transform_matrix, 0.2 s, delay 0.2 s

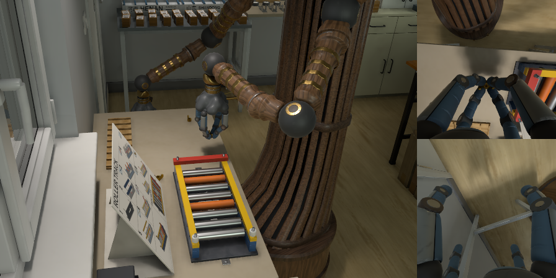R 417 -621 559, 0 0 -100, 0 100 0, 195, tips 0 -110 179, 109 0 179, 0 109 179, -109 0 179. L 439 20 885, 0 0 -100, -45 89 0, 13, tips 0 15 178, 16 0 178, 0 -17 178, -16 0 179. Base. Camera 1289 1249 1753, -48 -71 -51, -84 55 3
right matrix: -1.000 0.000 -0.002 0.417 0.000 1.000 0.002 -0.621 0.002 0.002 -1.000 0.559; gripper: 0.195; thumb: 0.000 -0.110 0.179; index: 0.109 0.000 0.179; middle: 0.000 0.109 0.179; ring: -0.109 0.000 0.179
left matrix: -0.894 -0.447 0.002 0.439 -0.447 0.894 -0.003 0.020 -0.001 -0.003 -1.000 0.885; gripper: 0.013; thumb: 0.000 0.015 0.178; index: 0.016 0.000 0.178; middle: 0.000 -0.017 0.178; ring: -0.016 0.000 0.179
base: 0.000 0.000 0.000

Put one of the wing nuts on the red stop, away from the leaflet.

right matrix: -1.000 0.000 -0.003 0.417 0.000 1.000 0.002 -0.621 0.003 0.002 -1.000 0.559
left matrix: -0.894 -0.447 -0.001 0.458 -0.447 0.894 0.001 0.112 0.001 0.001 -1.000 0.900; gripper: 0.000; thumb: 0.000 0.006 0.173; index: 0.002 0.000 0.170; middle: 0.000 -0.003 0.170; ring: -0.001 -0.001 0.171
